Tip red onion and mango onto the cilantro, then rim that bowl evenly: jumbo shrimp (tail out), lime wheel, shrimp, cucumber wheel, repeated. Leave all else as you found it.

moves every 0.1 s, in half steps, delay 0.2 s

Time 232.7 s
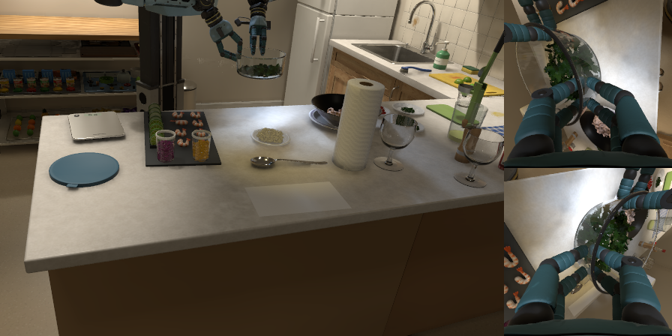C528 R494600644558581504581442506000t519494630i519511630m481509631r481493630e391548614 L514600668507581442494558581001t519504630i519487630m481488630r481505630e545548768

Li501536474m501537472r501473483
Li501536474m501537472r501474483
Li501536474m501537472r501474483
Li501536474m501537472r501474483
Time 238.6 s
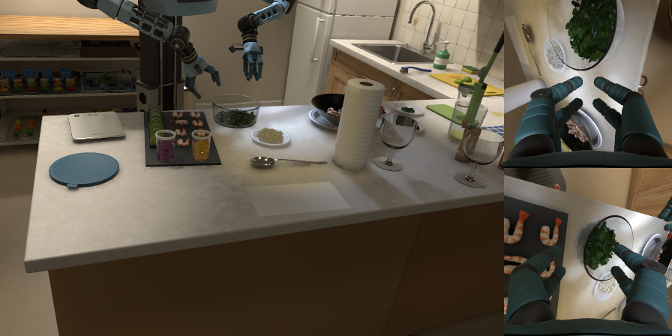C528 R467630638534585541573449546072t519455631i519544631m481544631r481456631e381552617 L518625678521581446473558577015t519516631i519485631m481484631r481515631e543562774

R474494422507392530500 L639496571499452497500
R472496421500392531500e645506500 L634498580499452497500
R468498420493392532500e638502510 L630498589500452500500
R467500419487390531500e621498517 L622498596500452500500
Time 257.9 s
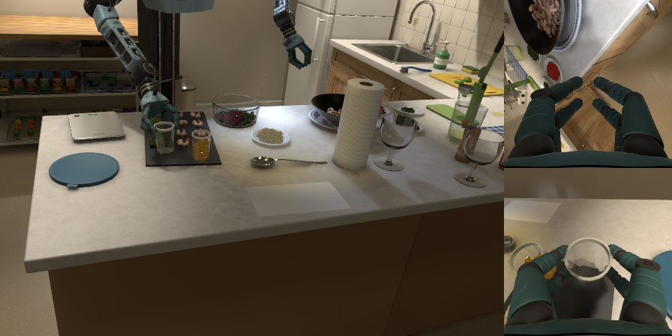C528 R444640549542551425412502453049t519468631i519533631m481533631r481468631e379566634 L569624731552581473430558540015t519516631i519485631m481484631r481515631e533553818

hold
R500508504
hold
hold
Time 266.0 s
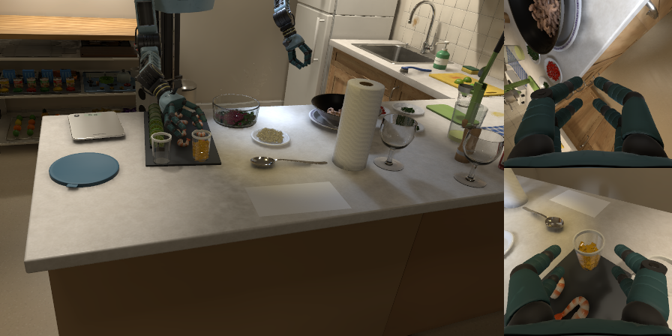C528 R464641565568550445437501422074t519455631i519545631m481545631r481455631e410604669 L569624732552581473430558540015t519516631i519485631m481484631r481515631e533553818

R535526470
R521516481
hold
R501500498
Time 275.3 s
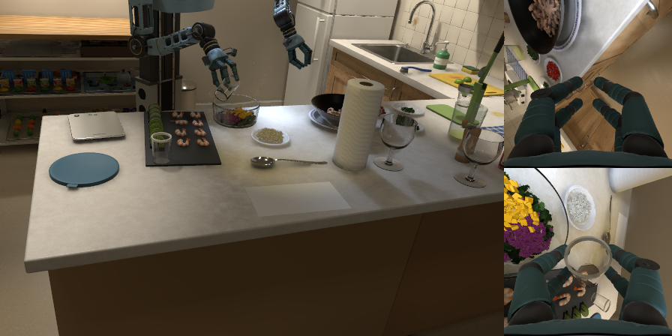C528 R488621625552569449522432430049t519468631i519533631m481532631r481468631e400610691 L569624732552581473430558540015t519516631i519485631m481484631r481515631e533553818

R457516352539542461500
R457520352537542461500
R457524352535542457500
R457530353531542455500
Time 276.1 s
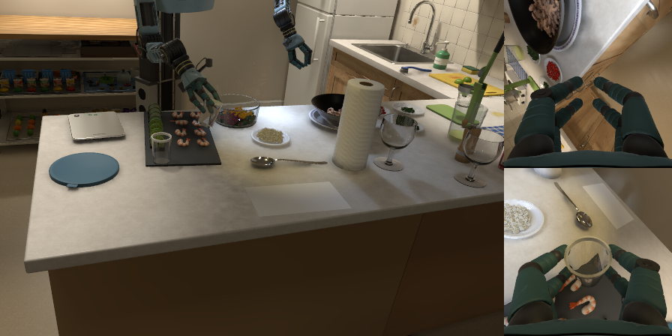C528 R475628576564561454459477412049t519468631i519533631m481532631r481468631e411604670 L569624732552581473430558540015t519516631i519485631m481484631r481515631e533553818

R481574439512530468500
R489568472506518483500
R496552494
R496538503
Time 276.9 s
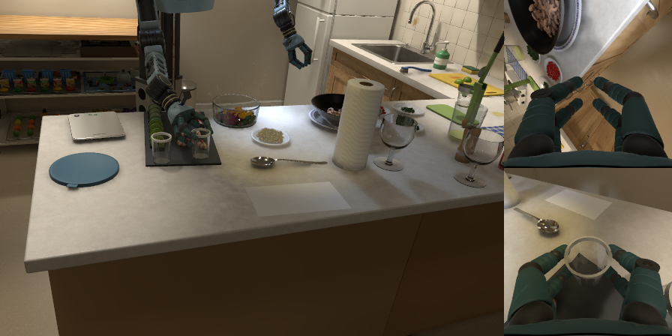C528 R471645559567549445437500423049t519468631i519533631m481532631r481469631e414598661 L569624732552581473430558540015t519516631i519485631m481484631r481515631e533553818

hold
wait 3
R500496504
hold
hold
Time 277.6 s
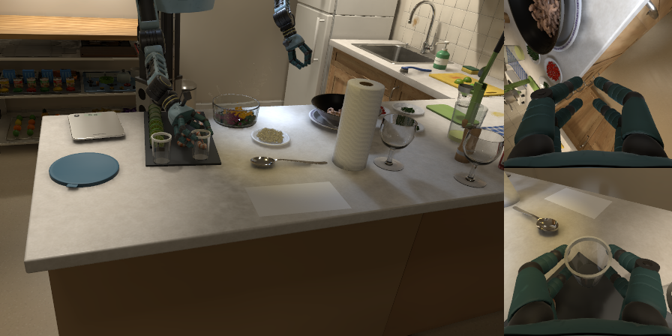C528 R471646559567549445437500423049t519468631i519533631m481532631r481469631e414598661 L569624732552581473430558540015t519516631i519485631m481484631r481515631e533553818

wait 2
Rt500505499i500493499m500494499r500506499
Rt500499500i500499500m500499500r500499500
Rt500498500i500502500m500502500r500498500
Rt500496500i500504500m500504500r500496500
Rt500490500i500510500m500511500r500489500
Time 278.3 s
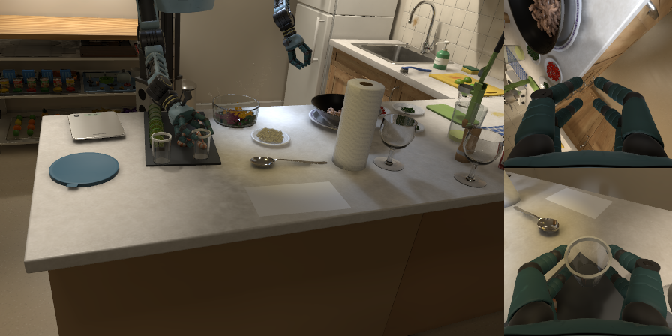C528 R471645560567550445437500423052t519466631i519534632m481533631r481467631e414599661 L569624732552581473430558540015t519516631i519485631m481484631r481515631e533553818

Rt500489500i500512500m500512500r500488500
Rt500493500i500508500m500509500r500491500
Rm500504500
hold
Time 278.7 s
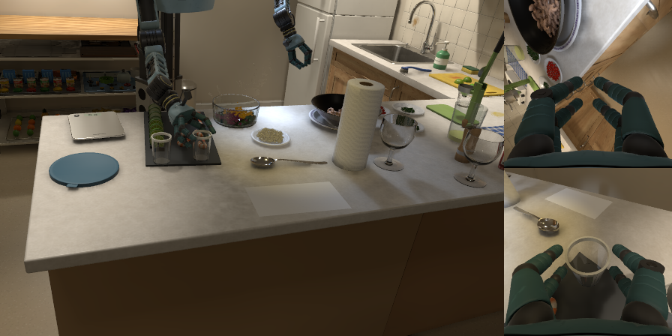C528 R471645560567549445437500423073t519455631i519545632m481544631r481456631e414599661 L569624732552581473430558540015t519516631i519485631m481484631r481515631e533553818

hold
R491494509
R477484520
R461470534
R446454545
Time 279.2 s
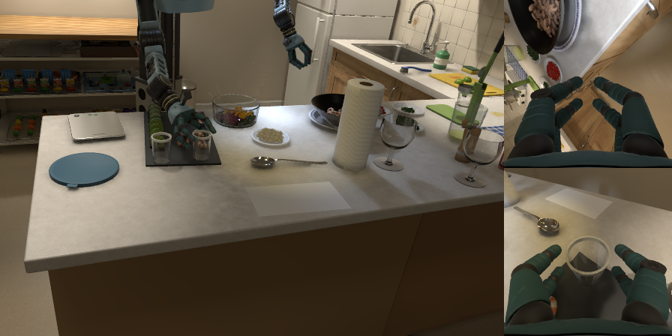C528 R470645561567550445437500423074t519455631i519545632m481545631r481455631e413600663 L569624732552581473430558540015t519516631i519485631m481484631r481515631e533553818

R442444563
R448436583
R455440605
R463450620
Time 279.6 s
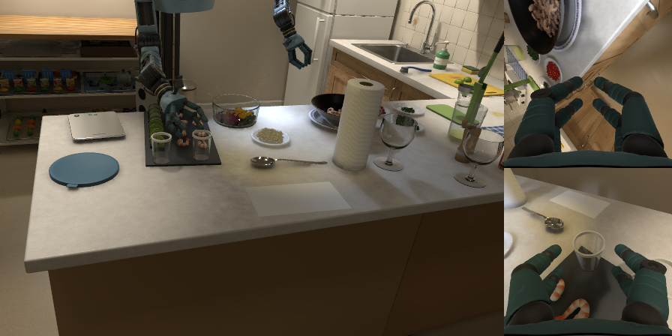C528 R461636570567550445436500423074t519455631i519545632m481545631r481455631e408606675 L569624732552581473430558540015t519516631i519485631m481484631r481515631e533553818

R470468619
R478488603
R484500573501498498500
hold
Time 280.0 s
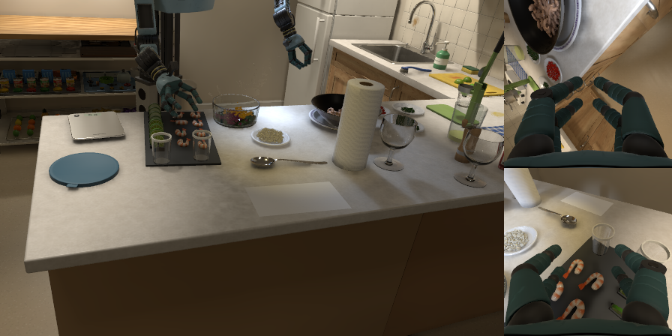C528 R456630589567550444436499423074t519455631i519545632m481545631r481455631e404610694 L569624732552581473430558540015t519516631i519485631m481484631r481515631e533553818

R496502513
hold
R497500501
hold
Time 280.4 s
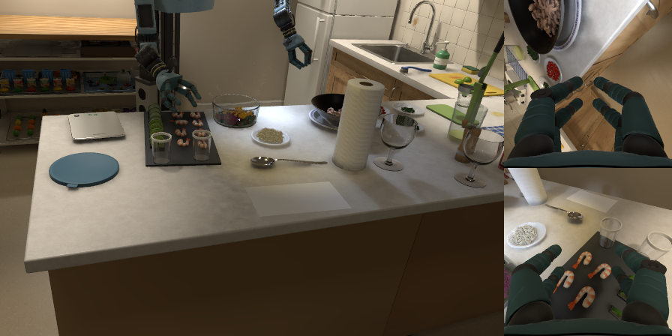C528 R455630594567550445437500423074t519455631i519545632m481545631r481455631e403610699 L569624732552581473430558540015t519516631i519485631m481484631r481515631e533553818

hold
hold
B503497500
B513489500
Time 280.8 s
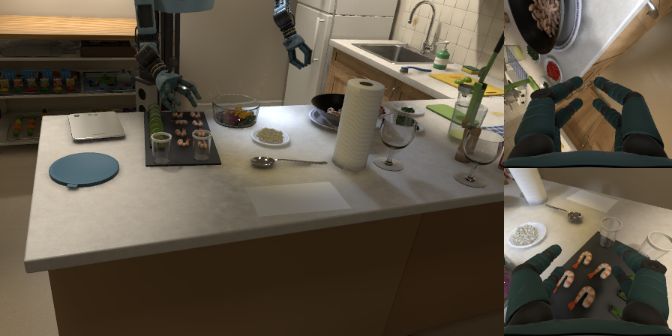C528 R455630594567550445437500422074t519455631i519545632m481545631r481455631e402610699 L569624732552581473430558540015t519516631i519485631m481484631r481515631e533553818

B525479500
B532472500
B531473500
B523480500
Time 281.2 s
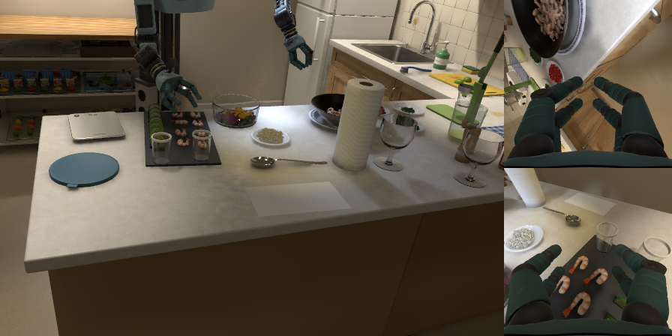C528 R456630584567549445437500422074t519455631i519545632m481545631r481455631e404610688 L570623722552581473430559540015t519516631i519485631m481484631r481515631e535553807

hold
hold
hold
hold
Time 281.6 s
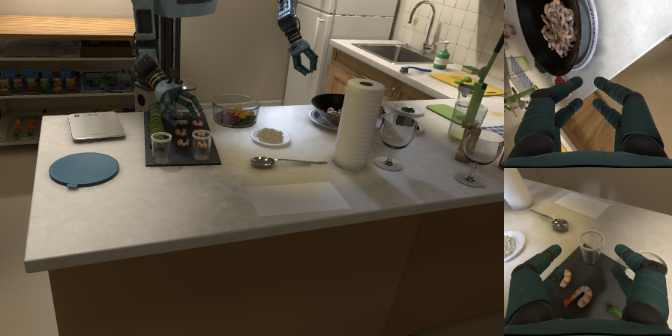C528 R458631574567550446437501422074t519455631i519545632m481545631r481455631e405610681 L572624712552581474430558541015t519516631i519485631m481484631r481515631e536552800

hold
hold
hold
hold
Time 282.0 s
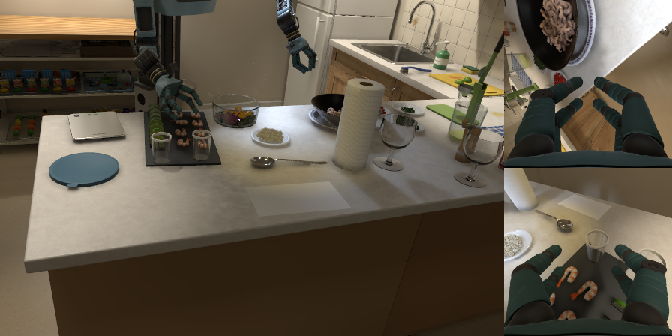C528 R458630576567550445437500422074t519455631i519545632m481545631r481455631e406610680 L572624714552581473429558540015t519516631i519485631m481484631r481515631e536553800

hold
hold
hold
hold
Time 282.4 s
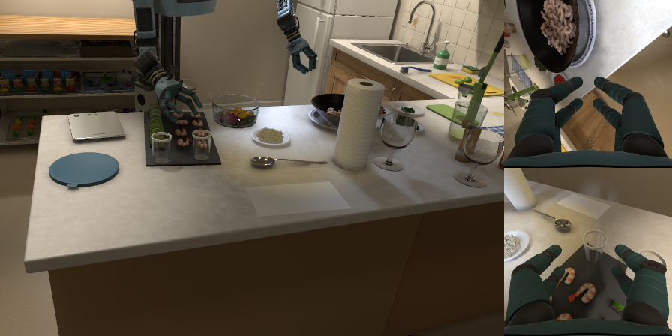C528 R458630576567549445437500422074t519455631i519545632m481545631r481455631e406610681 L572624714552581473430558540015t519516631i519485631m481484631r481515631e536553800

R502496496504486504500t500502500i500499500m500498500r500502500
R504490500508470511500t500505500i500495500m500495500r500505500
R511488505513448522500t500503500m500494500r500506500
R519494512515432532500t500503500i500497500m500497500r500504500
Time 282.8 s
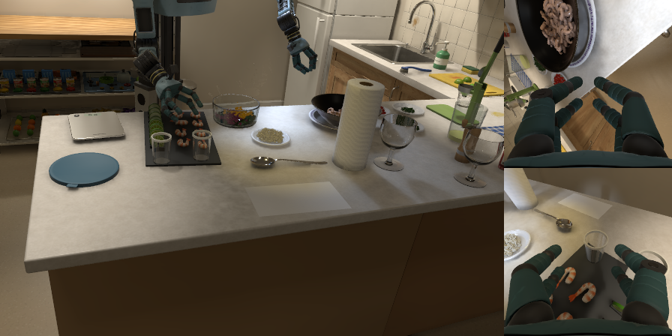C528 R459630576570552450442500419071t519457631i519544632m481543631r481456631e404610677 L572624714552581473429558540015t519516631i519485631m481484631r481515631e536553800

R527500513514420540500t500504500i500496500m500496500r500505500
R533508514512414544500t500504500m500496500r500505500
R537516516508412546500t500504500i500496500m500496500
R538522519501410547500t500503500i500496500m500497500
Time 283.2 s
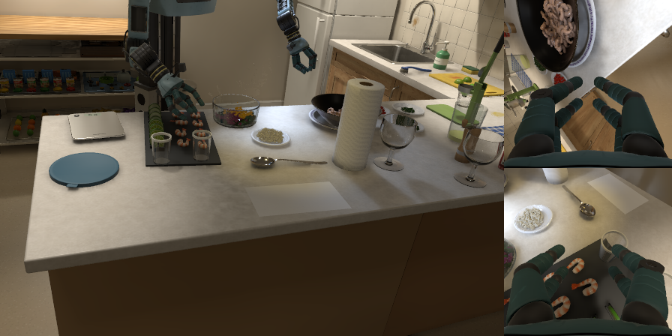C528 R463630578571569485480499402061t519462631i519540632m481538631r481462631e399607657 L572624714552581473430558540015t519516631i519485631m481484631r481515631e536553800

R537528520495412547500i500497499m500497499r500503499
R537534520489412546500t500506499i500492499m500491499r500509499
R535544520483414543500t500501500i500499500m500499500r500501500
R533552519480416539500r500498500
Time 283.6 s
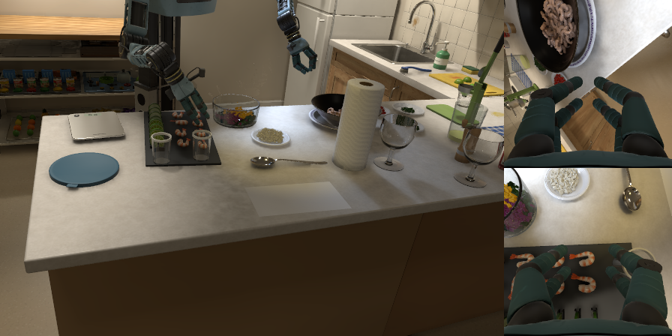C528 R470635582549586515531499405053t519466631i519535631m481534631r481467631e403598639 L572624713552581473430558540015t519516631i519485631m481484631r481515631e536553800

R524556514480428532500i500502500
R516552512482444522500
R507536508487466513500
R502520505493482505500
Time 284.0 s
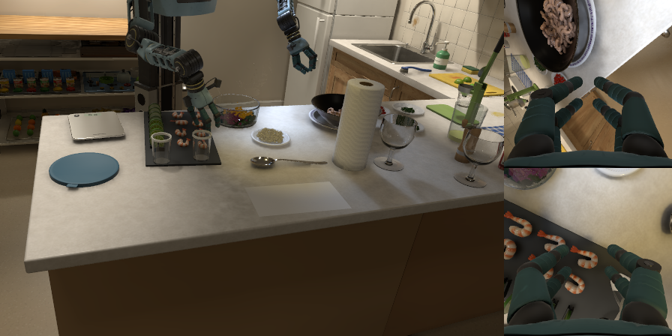C528 R474645585522595521569500428053t519466631i519535631m481534631r481465631e413591632 L572624714552581473430558540015t519516631i519485631m481484631r481515631e536553800

R499508502496492503500
hold
hold
hold
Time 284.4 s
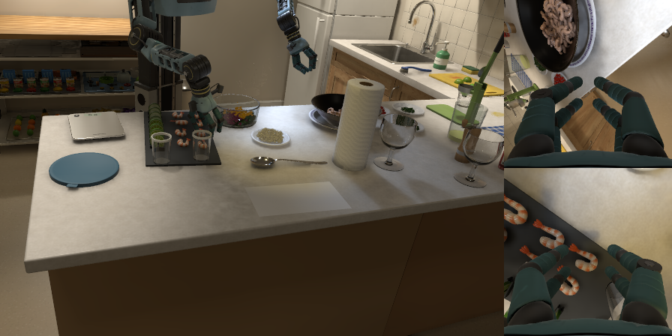C528 R475648585517597520575500434053t519466631i519535631m481534631r481465631e414590631 L572624714552581473430558540015t519516631i519485631m481484631r481515631e536553800

R498516504
R495534506498502499500
R495550506
R496550504
R498542504
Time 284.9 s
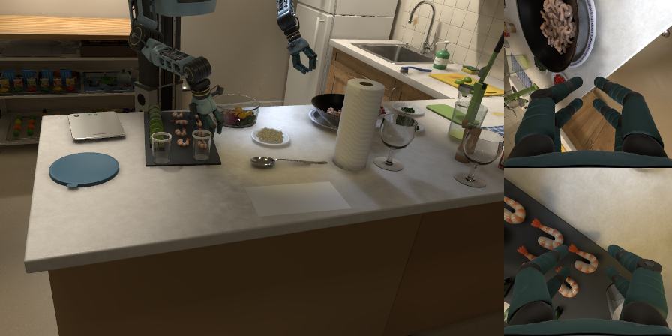C528 R475651585517597519575500434053t519465631i519535631m481534631r481465631e415591632 L572624714552581473430558540015t519516631i519485631m481484631r481515631e536553800

R498530504
R497516501
R497508501
hold
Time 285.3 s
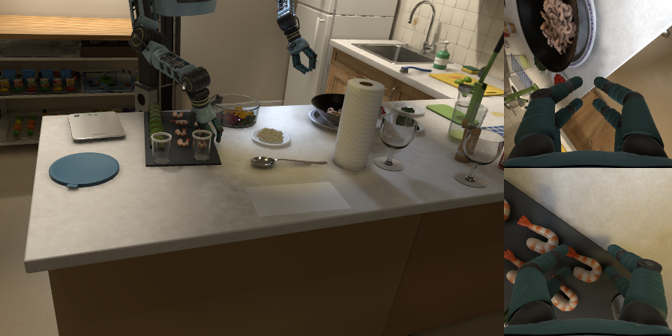C528 R475658586517597519575500433053t519465631i519535631m481534631r481465631e416591633 L572624714552581473430558540015t519516631i519485631m481484631r481515631e536553800

Rm500501500r500500501
Rm500501500
hold
Rt500512500i500488500m500488501r500512501
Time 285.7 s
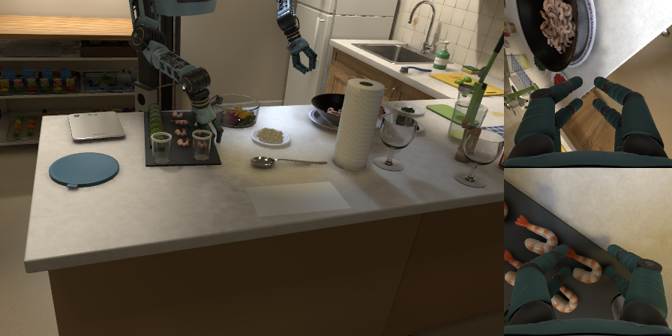C528 R475658586517597518575500433053t519465631i519535631m481534631r481465631e416591633 L572624714552581473430558540015t519516631i519485631m481484631r481515631e536553800

hold
Rt500507500i500489500m500488500r500512500
Rt500504499m500494499r500511499
Rm500493499r500506499
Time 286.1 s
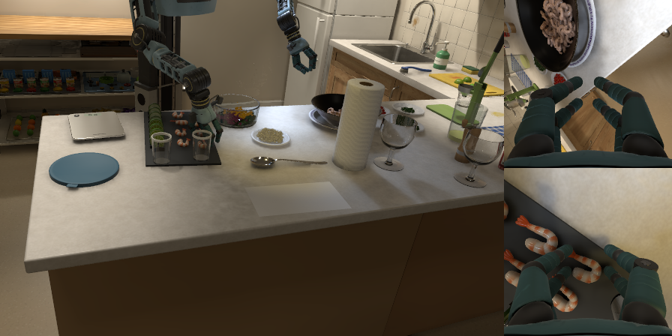C528 R475657586517597518575500433034t519475632i519526631m481530632r481468632e416591633 L572624714552581473430558540015t519516631i519485631m481484631r481515631e536553800

Rt500502500
hold
hold
Rr500505500
hold
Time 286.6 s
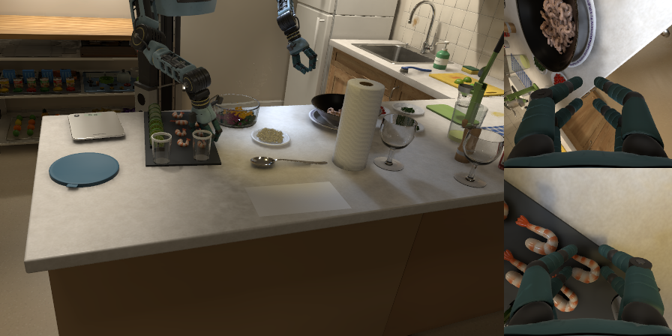C528 R475658586517597518574500433028t519478631i519522631m481527631r481468631e416591633 L572624714552581473430558540015t519516631i519485631m481484631r481515631e536553800

Rt500503499i500496499m500495499r500505499
Rt500504499i500494499m500494499r500506499
Rt500503499
Ri500497499m500494499r500507499
R495502502
R495492502t500501500i500499500m500494499
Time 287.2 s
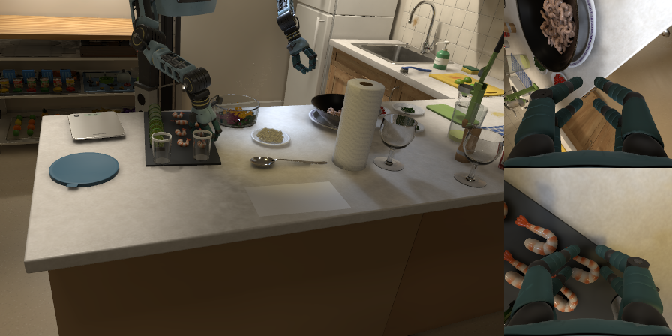C528 R475658586517597518574500433019t519481630i519517630m481526631r481468631e416591633 L572624714552581473430558540015t519516631i519485631m481484631r481515631e536553800

R498472504501500498500i500499500
R502448505499504497500t500501500m500494499
R515426523493508496500t500496501i500506501m500496500r500507501
R533414550486514497500i500506501m500495500r500508501
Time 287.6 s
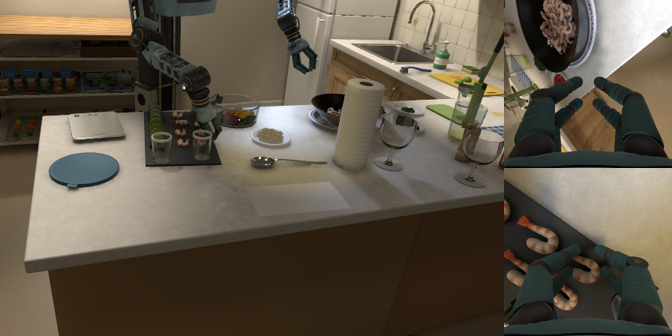C528 R475654586518597518574499433017t519482630i519516630m481525631r481470631e414592633 L572624713552581473430558540015t519516631i519485631m481484631r481515631e536553800

R556414577481518497500r500510500
R575424597479520498500m500493499r500512499
R585438607479522498500m500492499r500512498
R592448612479522498500m500491499r500513498
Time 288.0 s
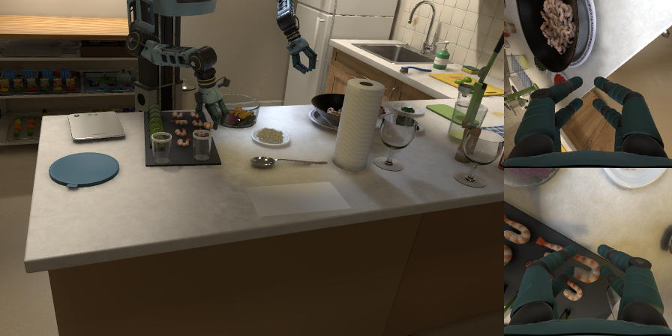C528 R483641595520598507568491427027t519478631i519521631m481527632r481473632e411597638 L572624714552581473430558540015t519516631i519485631m481484631r481515631e536553800

R593456613481522497500m500490498r500513497
R593462615480520499500m500488498r500513497
R592466617480520499500m500487497
R592470617478520500500m500486497r500513496
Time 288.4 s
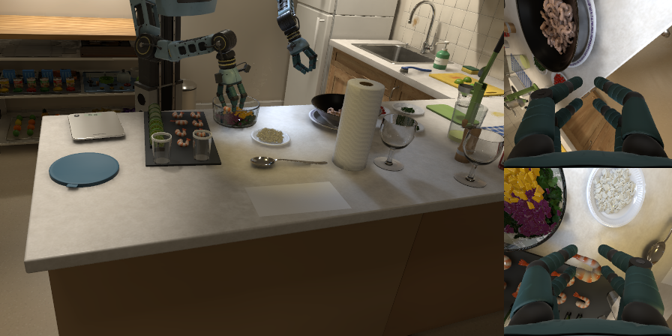C528 R498633614520598492558481421027t519478631i519522631m481528633r481475632e419600646 L572624714552581473429558540015t519516631i519485631m481484631r481515631e536553800

R593476618478522500500m500485496r500514496
R593480615477522502500m500484496
R583488603477522502500m500483495r500514496
R567494585479520503500m500482495r500515495
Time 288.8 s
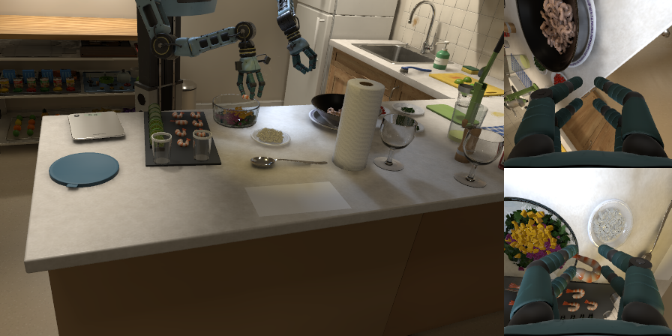C528 R514629633517596477548471417027t519478631i519522631m481527632r481475632e432598656 L572624714552581473430558540015t519516631i519485631m481484631r481515631e536553800

R547500559483516503500
R525500535488510501500m500481494r500516495
Rm500480494r500516495
R500500504m500480493
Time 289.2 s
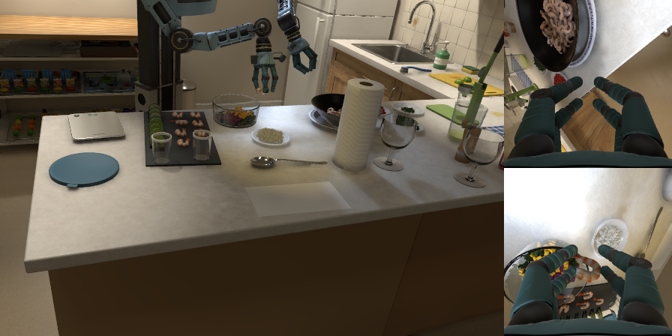C528 R524628645512593465540463416027t519478631i519522631m481527632r481475632e442594664 L572624714552581473429558540015t519516631i519485631m481484631r481515631e536553800

Rm500479493r500517494
Rm500479493r500518494
Rm500479493
Rm500478493r500519494
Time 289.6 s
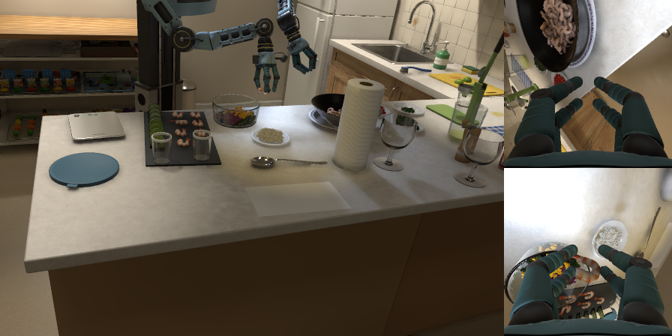C528 R525628645512592464539462416027t519478631i519522631m481525631r481475632e443594664 L572624714552581473430558540015t519516631i519485631m481484631r481515631e536553800

Rr500520493
R496498500m500477492
Rr500521493
Rm500476492
Rr500522492
Rm500475491r500523492
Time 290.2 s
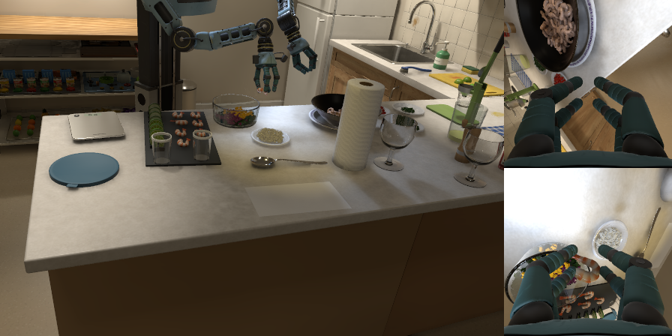C528 R525628646512592464540462416027t519478631i519522631m481525631r481475631e443594664 L572624714552581473430558540015t519516631i519485631m481484631r481515631e536553800

hold
R496508500m500474491r500524492
R494526499
R492542498499502502500m500474490r500525491
R492548498m500473490
R491548500r500526491
R490542502
